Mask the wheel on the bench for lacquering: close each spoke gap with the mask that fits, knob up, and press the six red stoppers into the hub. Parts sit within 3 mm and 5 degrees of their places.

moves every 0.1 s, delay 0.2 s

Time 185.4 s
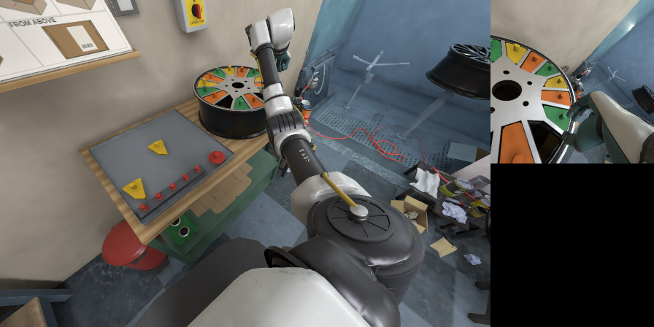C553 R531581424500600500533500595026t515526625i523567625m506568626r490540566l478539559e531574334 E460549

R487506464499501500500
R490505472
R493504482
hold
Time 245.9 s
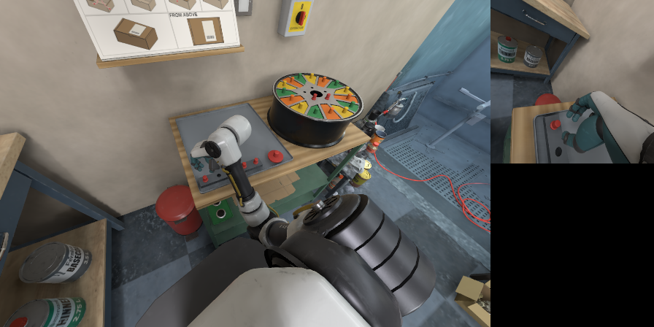C553 R469622330500600500404500527026t515526625i523567626m506567626r490540566l479539559e519629275 E460549

hold
hold
hold
R499499499
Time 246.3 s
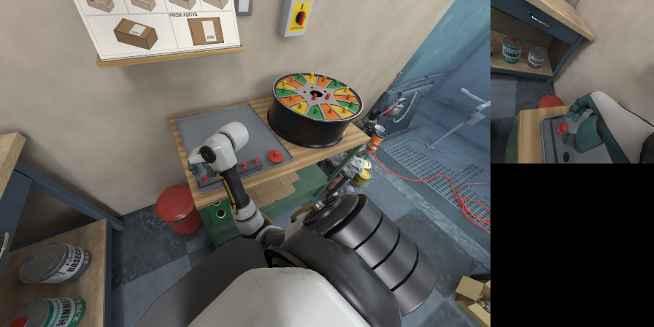C553 R468624329500600500403500526026t515526625i523567626m506567626r490540566l479539559e518629274 E460549

R499499501
hold
hold
hold
R500507498t500506500i500495500m500495500
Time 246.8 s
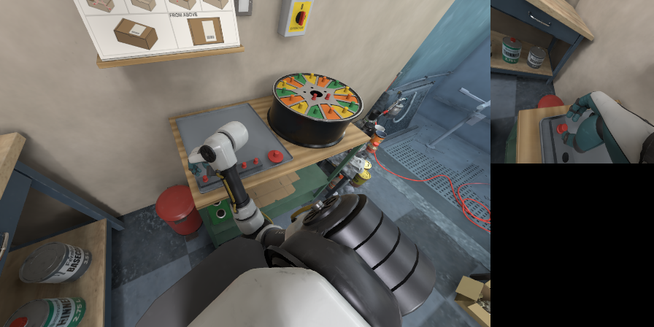C553 R468624329500600500403500526026t515526625i523567626m506567626r490540566l479539559e518629274 E460549

R501515498
R501519498i500494500m500494500
R501515499t499505500i500494500m500494500
R500510499t499505500i500494500m500494500
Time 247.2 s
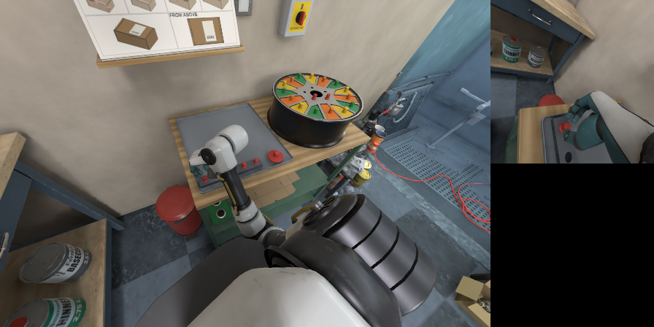C553 R468628329500600500403500526017t516531625i523563626m506563626r490540566l479539559e520629273 E460549

Rt500505500i500494500m500494500
Rt500503499i500498499m500499499
Rt501508497i499497498m500497498r500500499l500500499
Rt501513495i499495497m500495497r500500497l500500497
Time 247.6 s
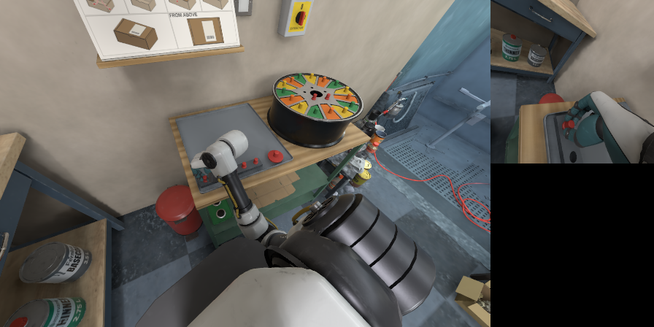C553 R468631329500600500403500526009t515533625i524558626m506558626r490540566l479539559e522630270 E460549

Rt502514495i499494498m500494497l501500497
Ri499493498r500500497
Rt501512496r500500497l501501498
Rl500500498
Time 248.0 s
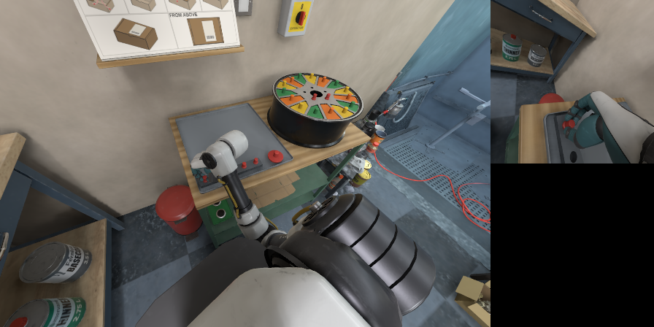C553 R468631329500600500403500526008t515535624i524558625m506558625r490540563l479539556e522630270 E460549

Rr500500497l500500498
Rl500500498
R499493499r500501497l500501498
R499483499
R502472502
R506464508r499501498l500501499
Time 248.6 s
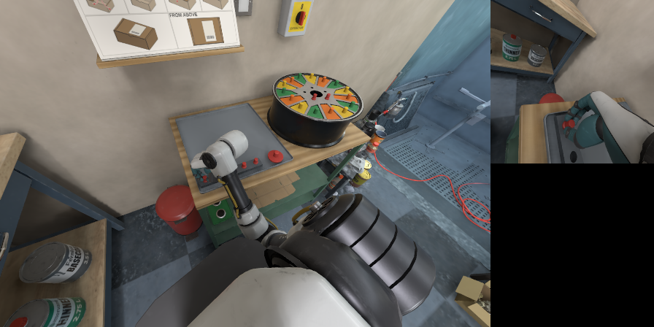C553 R468630329500600500403500526008t515535624i524558625m506558625r491541558l479540553e521630271 E460549

R513462519500501499500
R520464529500503499500
R525467537500504500500r500502499l500500499
R528469540500504501500
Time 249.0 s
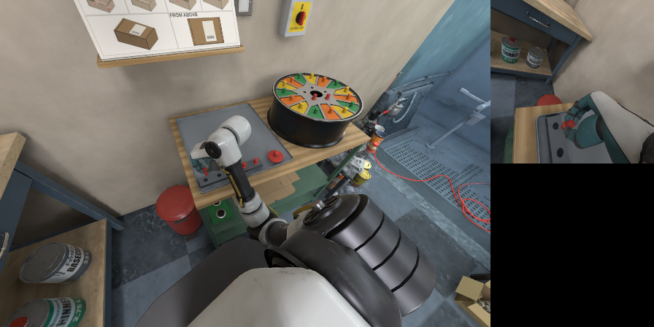C553 R471619333500600500403500526008t515535624i524558625m506558625r490542556l478541552e524627283 E460549

R529469541500504501500
R529469542500505500500
R531469544500505500500
R533469546500506500500
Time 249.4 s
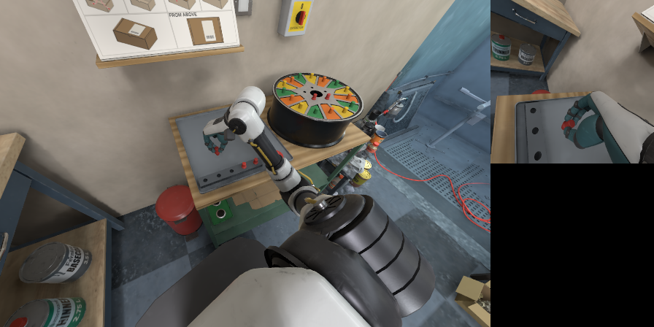C553 R481607348500600500405500531008t515535624i524558625m506558625r490543556l478541551e551612307 E460549

R536469548501506500500
R536469549501506501500
R537471548501507500500
R538473548500508500500
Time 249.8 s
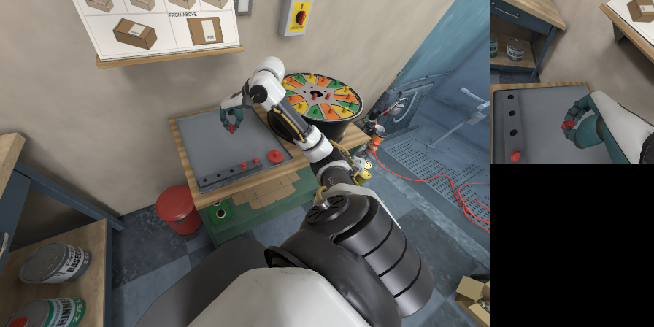C553 R496595369501600500408501539008t515535624i524558625m506558625r490543556l478541551e571586319 E460549

R539476548500508500500
R540478547500507500500
R542481547501507500500
R542485545501508499500
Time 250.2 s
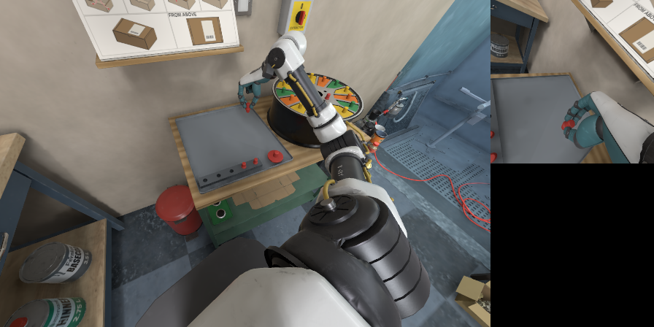C553 R511585388500600499412500548008t515535624i524558625m506558625r490543556l478541551e570578324 E460549

R543490544501509499500
R542495542501508499500
R539499538501507499500
R534503531501506499500
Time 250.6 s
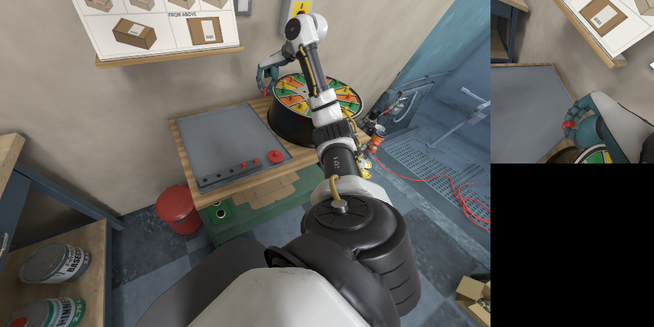C553 R527580406500600499418500557008t515535624i524558625m506558625r490543556l478541551e561573329 E460549

R526505522501505499500
R519505515501504499500
R510503508
R504501502
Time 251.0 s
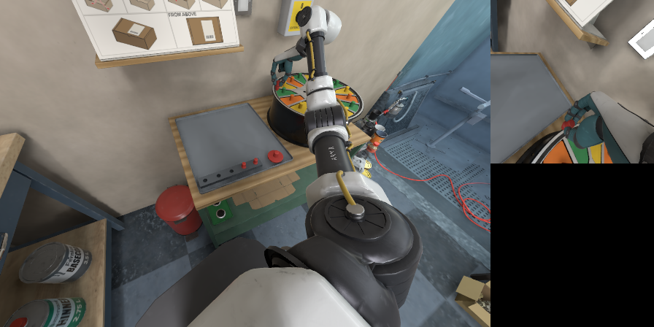C553 R540582418499600499423500563008t515535624i524558625m506558625r490543556l478541551e554566333 E460549

hold
hold
hold
Rt502512496i498492497
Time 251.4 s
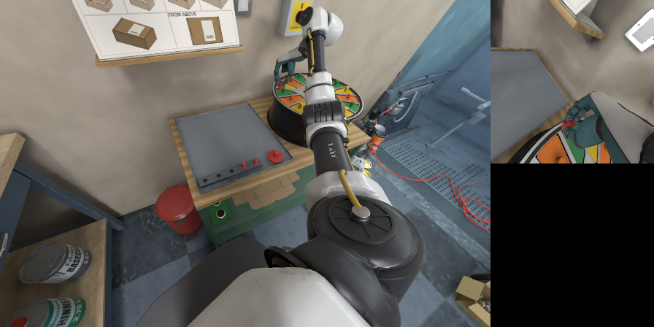C553 R542583420500600500423500564008t515535624i524558625m506558625r490543556l478541551e553565334 E460549

hold
R500497497
hold
hold
hold
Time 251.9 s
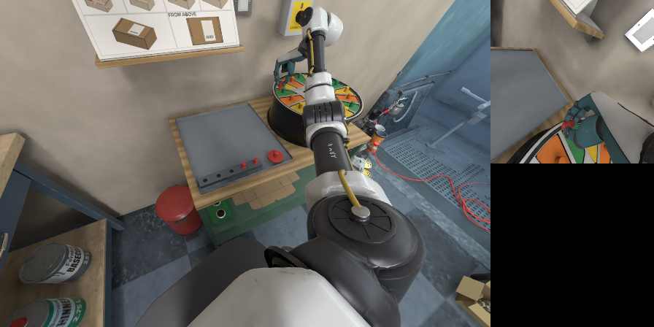C553 R542583420500600500423500564008t516535624i524557625m506558625r490543556l478541551e553565334 E460549

Rt501508498i498495498m500496499
B499496500
B497488500
B494479501
R504500499 B492472501
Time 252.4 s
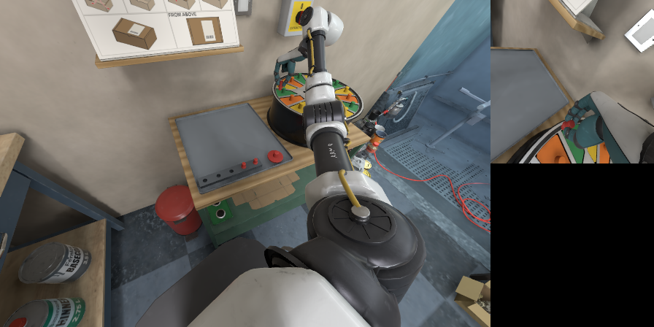C553 R542582420500600500423500564008t515534624i523558625m506558626r490543556l478541551e554565334 E460549

B490466501
R500498498500501500500 B489461501
Rt502510497m500496498 B489458501
B489458501
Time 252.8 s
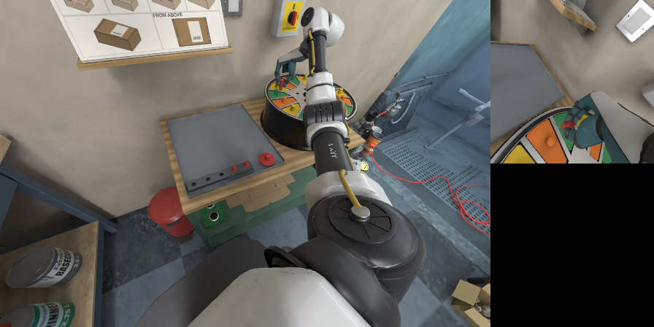C553 R543583420500600500424500565009t515534624i523558625m506558626r490543556l478541551e554565334 E460549

Ri499494498 B489460501
Rt501511497 B490465501
B491470501
B493477500
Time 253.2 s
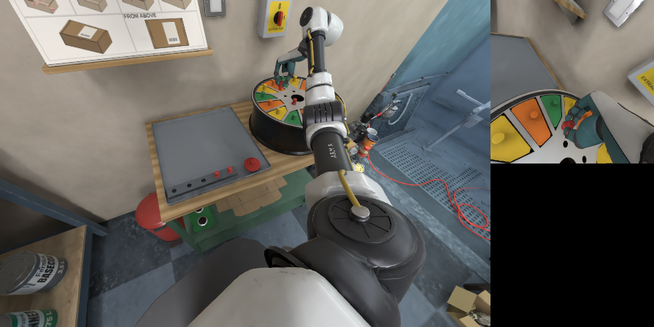C553 R542583420500600500424500565008t516534624i523558625m506557625r490543556l478541551e552565333 E460549

R498497496 B496485500
hold
hold
hold
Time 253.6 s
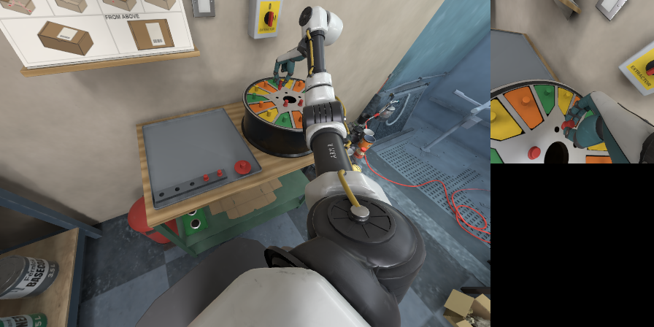C553 R541583420500600500424500565008t516535624i523558625m506558625r490543556l478541551e552566333 E460549

hold
hold
hold
hold
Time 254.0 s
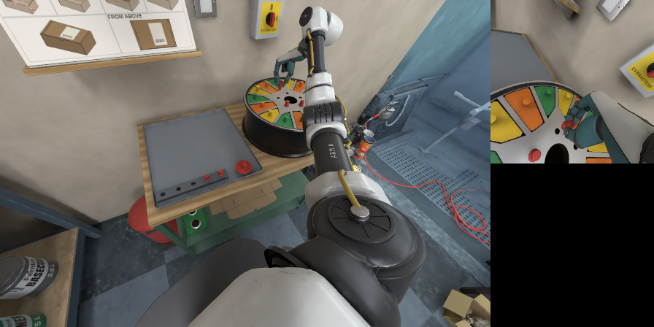C553 R542582420500600500424500565008t516535624i523558625m506558625r490543556l478541551e554565334 E460549

hold
hold
hold
hold
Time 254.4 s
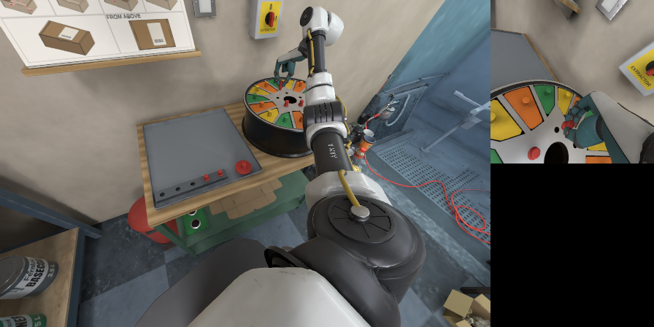C553 R542583420500600500424500565008t516535624i523558625m506558625r490543556l478541551e553565334 E460549

R500506498
R500514499
R500519500t500510497i499494498
R500516500
R500509499
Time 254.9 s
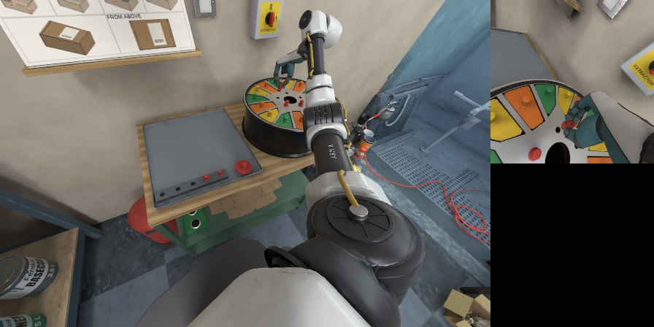C553 R542586420500600500424500565008t516535624i523558625m506558625r490543556l478541551e554568333 E460549

R500503497
Rt500511496m499495497
hold
hold
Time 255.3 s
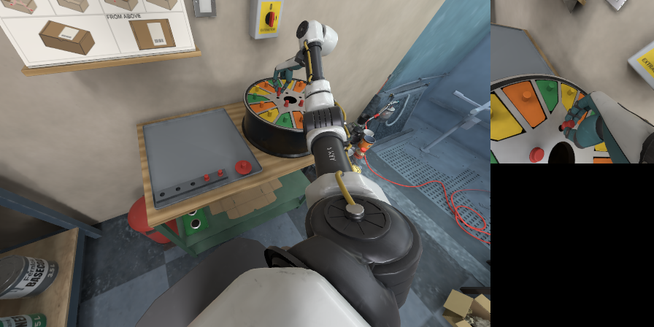C553 R542590421500600500424500565008t515535624i524558625m506558625r490543556l478541551e555569332 E460549

R500500499t501511497
R500502499i499493498
R500503499t501512497m500494498
R500503498t501512496
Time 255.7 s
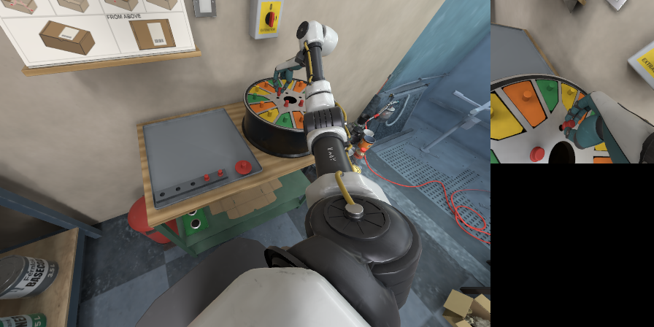C553 R542591421500600500424500565008t515535624i524558625m506558625r490543556l478541551e555569332 E460549

R500504498
R500505497
R500505497
R500504498
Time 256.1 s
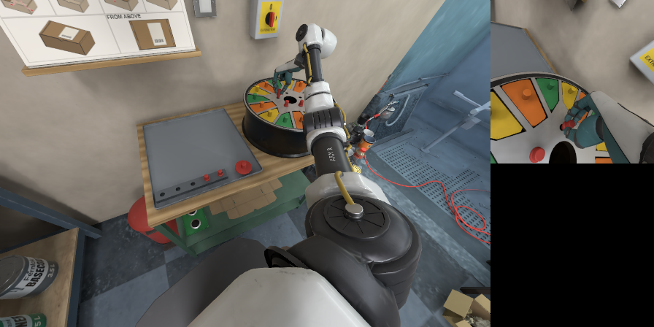C553 R542593421500600500424500565008t515535624i524558625m506558625r490543556l478541551e555569332 E460549

R500503498
hold
hold
hold
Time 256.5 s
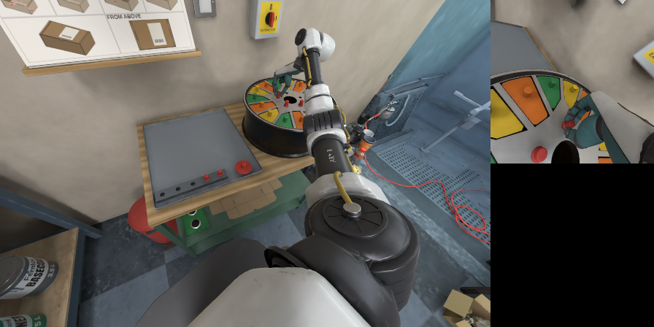C553 R542595421500600500424500565008t515535624i524557625m506558625r490543556l478541551e555571332 E460549

R500503498
R500508498
R500511498
R500513498
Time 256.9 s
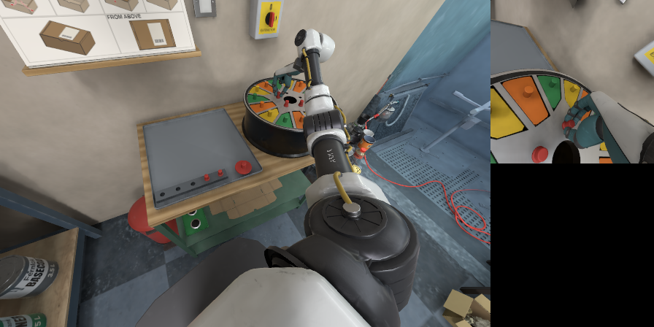C553 R542596421500600500424500565007t515535624i524557625m506557625r490543556l478541551e556571332 E460549

R500517498
R500519498
R500519499
R500517499
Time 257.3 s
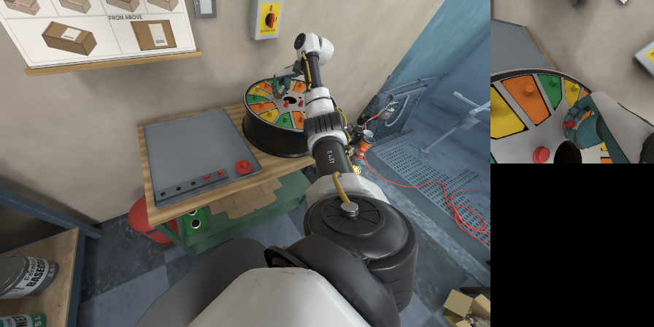C552 R542597422500600502424499565007t515535624i524557625m506557624r490543556l478541551e557572332 E460549

R500511499
R500504499
R500499499
R500494498
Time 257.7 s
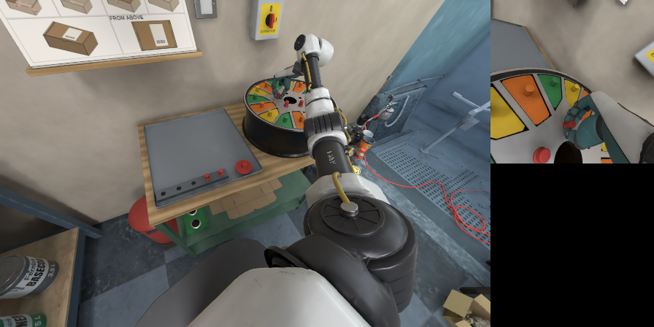C552 R542597422500600502424499565008t515534624i524556625m505557623r490543556l478541551e557572333 E460549

R500494498
R500494498500500500500
hold
hold
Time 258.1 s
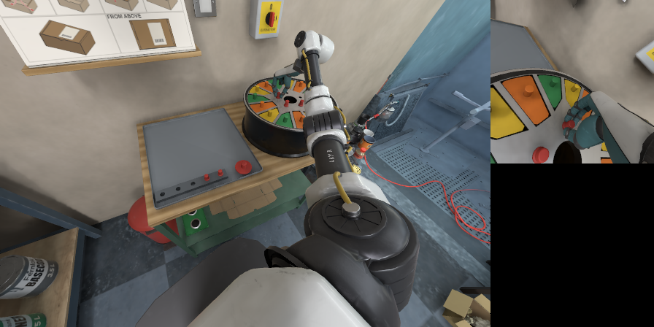C553 R542596421500600500424500565008t516534624i524557625m506556624r490543556l478541551e556571332 E460549

R499497497
hold
hold
hold
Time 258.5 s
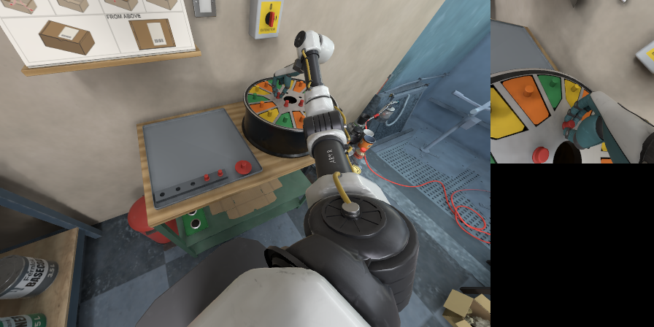C553 R542596421500600500424500565008t516534624i524557625m506556625r490543556l478541551e556571331 E460549

R499498497
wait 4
R500497498t500506498i499498499m500498499
R500495498t500499500i500501500m500501500
Rt500498500i500502500m500503500
Rt500496500i500504500m500505500
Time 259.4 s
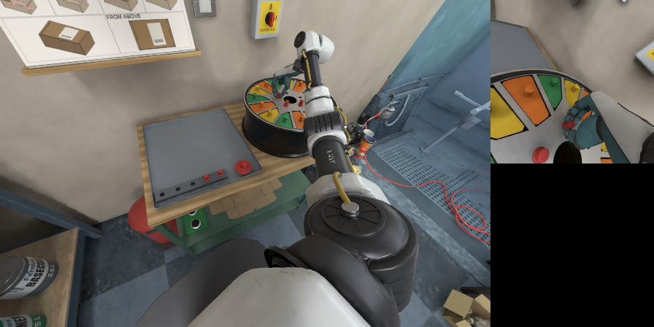C553 R542596421500600500424500565009t515533624i524557625m505556624r490543556l478541551e556572331 E460549

Rt500493500i500510500m500509501r500498502l500499502
Ri500508500r500499504l500499503
Rt500497500m501505501r500498507l501498506
Rm501502500l500500504
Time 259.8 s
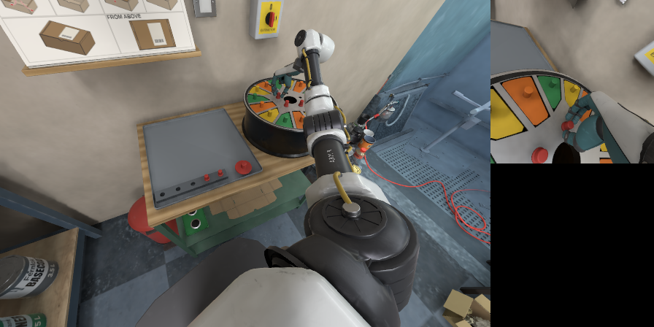C553 R542596421500600500424500565022t515527625i524564625m505563625r490542557l478541552e556571332 E460549

Rt500501500r500500504l500500502
Rm500501500r500500502l500500502
R500497497r500500502
hold
R500490498r500500502l501500502
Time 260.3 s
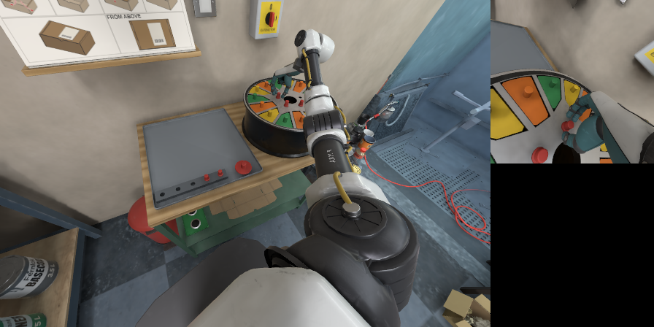C553 R542596421500600500424500565026t515526625i524567625m506567625r490541564l478540557e556571332 E460549

R500481498r500499501
R494471493500499500500r500499501
R485467484500496500500
R474470474501494500500
